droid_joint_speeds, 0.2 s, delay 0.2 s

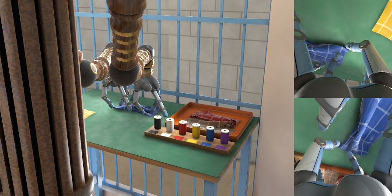R joints -44 33 28 63 -16 -94 44, 679 80 13, -1 -2 -100, 90 -43 0, 36, tips 0 -28 179, 146 0 157, 0 28 179, -146 0 157. L joints -39 28 61 83 -25 -96 -49, 676 268 12, 0 0 -100, -89 45 0, 31, tips 0 25 179, 146 0 158, 0 -25 179, -146 0 157. Torso joints 515. Base. Camera -651 -724 618, 81 49 -33, 51 -86 -2

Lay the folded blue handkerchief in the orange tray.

[0.02, 0.03, -0.01, -0.12, -0.03, 0.07, 0.05, 0.89, 0.000, 0.028, -0.014, -0.015, 0.000, 0.011, 0.000, -0.034, -0.014, 0.016, 0.000, 0.014, 0.01, -0.01, 0.00, -0.06, 0.01, 0.05, 0.01, 0.84, 0.000, 0.000, 0.000, 0.000, 0.000, 0.000, 0.000, 0.000, 0.000, 0.000, 0.000, 0.000, 0.000, 0.000, 0.000, 0.00]
